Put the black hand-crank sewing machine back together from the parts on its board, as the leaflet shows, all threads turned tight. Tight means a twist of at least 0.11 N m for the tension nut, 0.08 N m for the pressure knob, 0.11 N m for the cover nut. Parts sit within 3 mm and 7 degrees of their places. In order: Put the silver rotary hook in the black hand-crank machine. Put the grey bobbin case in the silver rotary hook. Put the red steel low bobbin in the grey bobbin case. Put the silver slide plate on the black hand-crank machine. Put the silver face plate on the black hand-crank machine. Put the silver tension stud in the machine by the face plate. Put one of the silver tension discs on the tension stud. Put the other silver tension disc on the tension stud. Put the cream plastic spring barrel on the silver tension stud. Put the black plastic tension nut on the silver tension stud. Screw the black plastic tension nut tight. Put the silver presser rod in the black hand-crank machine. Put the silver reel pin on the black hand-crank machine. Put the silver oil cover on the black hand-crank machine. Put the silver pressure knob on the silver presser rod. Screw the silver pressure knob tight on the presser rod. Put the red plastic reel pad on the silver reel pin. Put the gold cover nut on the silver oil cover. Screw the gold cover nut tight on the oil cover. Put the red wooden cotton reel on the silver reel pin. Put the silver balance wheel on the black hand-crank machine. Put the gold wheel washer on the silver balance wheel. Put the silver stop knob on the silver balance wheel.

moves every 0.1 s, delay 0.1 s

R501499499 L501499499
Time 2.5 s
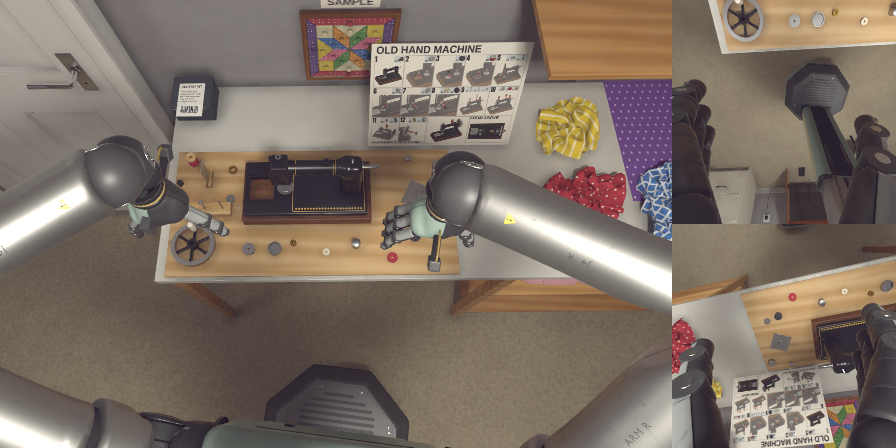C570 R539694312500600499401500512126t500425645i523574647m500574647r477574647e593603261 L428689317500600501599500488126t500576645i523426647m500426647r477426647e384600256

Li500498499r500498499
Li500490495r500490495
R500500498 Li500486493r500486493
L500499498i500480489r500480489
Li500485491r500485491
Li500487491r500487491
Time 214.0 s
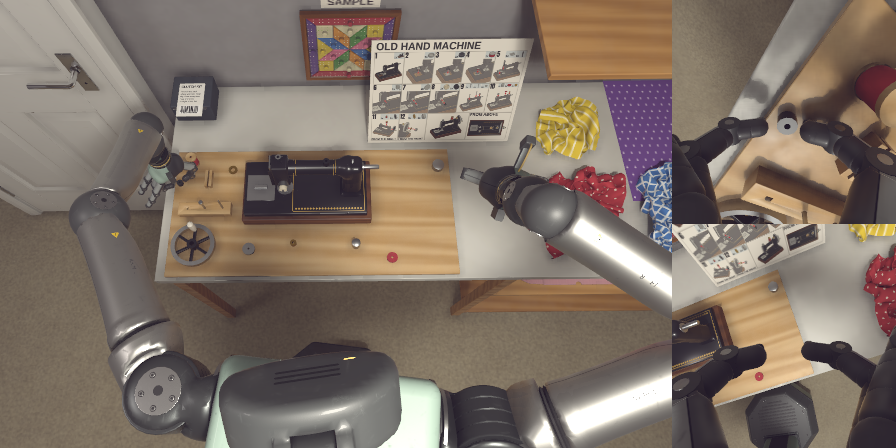C570 R575706346508583555596508474028t500476629i523599633m500522631r477601631e626642259 L383794388499600501586500550025t500522629i523397629m500479631r477400631e391689320

L501502498
L500502498
L500502499
L501502499
L500499499
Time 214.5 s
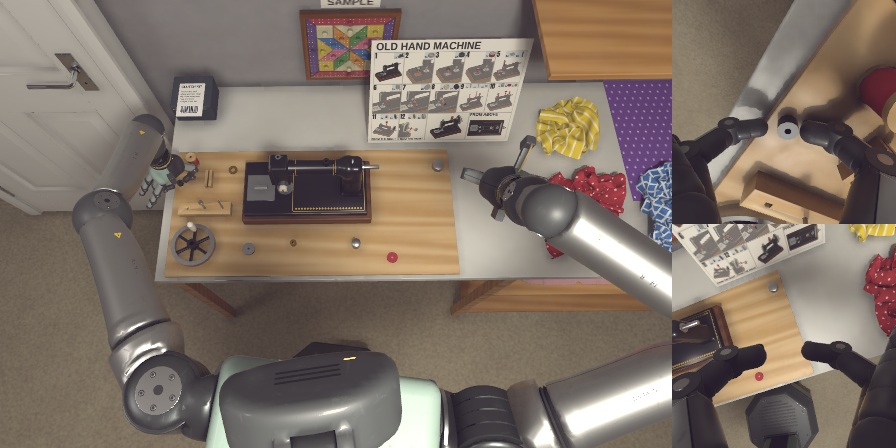C570 R576706346507583555596508474028t500476629i523599633m500522631r477601631e626642259 L384795388499600501586500550025t500522629i523397629m500479631r477400631e392690320

hold
L501499499
L501499498
hold
hold
Lt500498500m500502500r500498498
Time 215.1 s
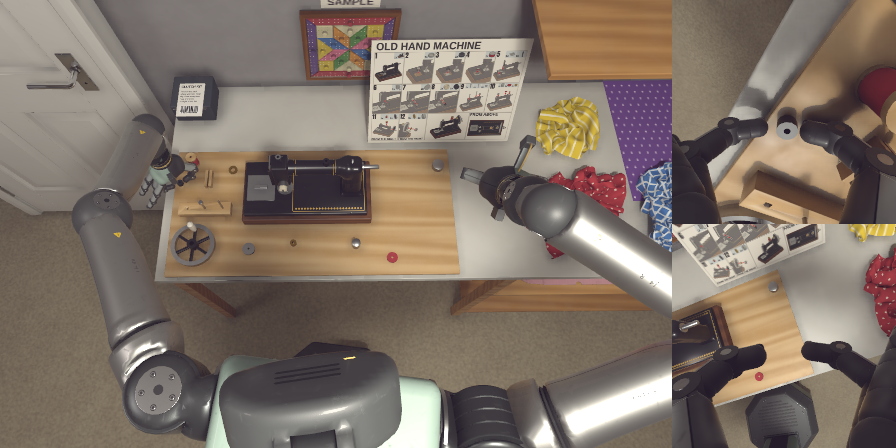C570 R575706346508583555596508474028t500476629i523599633m500522631r477601631e626642259 L384795388499600501586500550025t500522629i523397629m500479631r477400631e392690320

L501499499t500495500m500505500
L502500499
Lt500496500m500505500
Lt500497500m500505500
L500500498t500497500m500505500
L500501498t500502500m500501500
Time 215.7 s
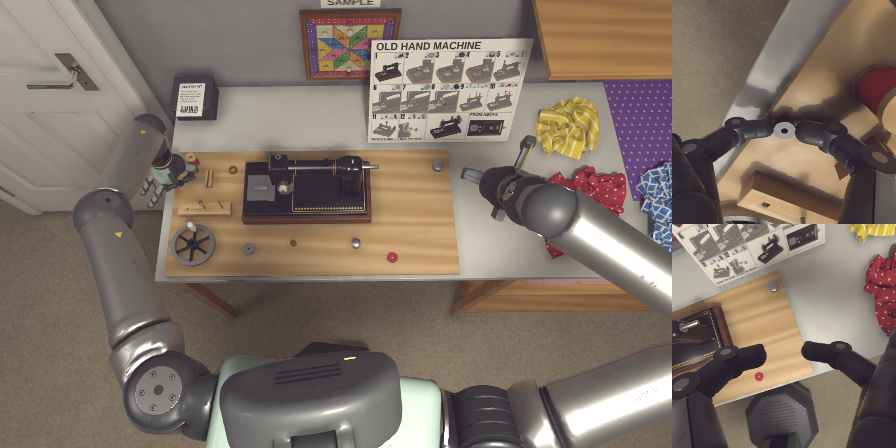C570 R576706346507583555596508474028t500476629i523599633m500522631r477601631e626642259 L384795389499600501586500550016t500518629i523397629m500485631r477401632e392690320

Lt500500499i500501501m500503498
Lt500498498i500506505m500506497r500501500
L500500498t500497498m500506497r500504504
Lt500496498i500506505m500506497r500506505
Lt500496499i500506505r500505504
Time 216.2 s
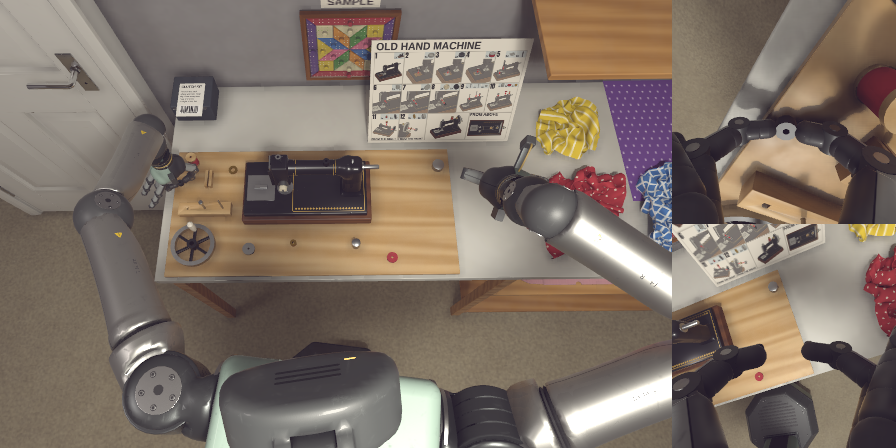C570 R576706346507583555596508474028t500476629i523599633m500522631r477601631e626642259 L384795388499600501586500550013t500518628i523401632m500487630r477404635e392690320

Li500506505m500506498r500505503
Lt500496499i500507505r500504503
Li500507504r500503502
L500498499t500495498i500505503r500504503
L500493499i500506503r500502501
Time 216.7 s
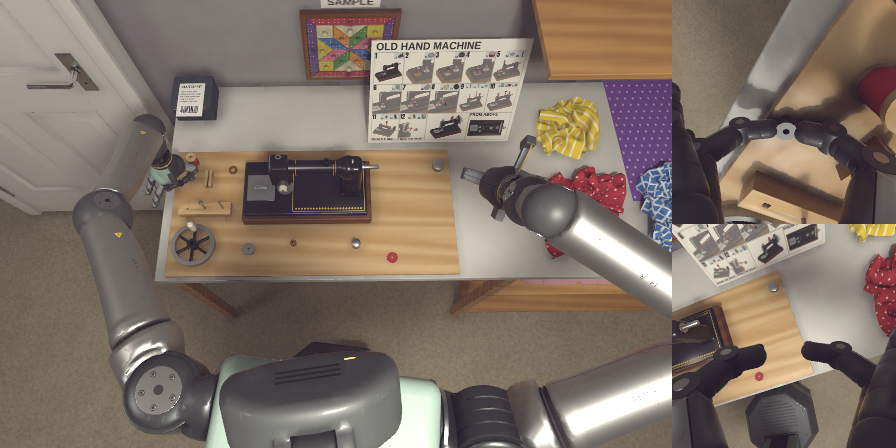C570 R576706346507583555596508474028t500476629i523599633m500522631r477601631e626642259 L384795388499600501586500550012t500518628i523411639m500488630r477410639e392690320

L501487499i500507504
L501480498
L501474498500499500500t500496499i500505503r500497498
L502472498501491497500
L506473497503480494500
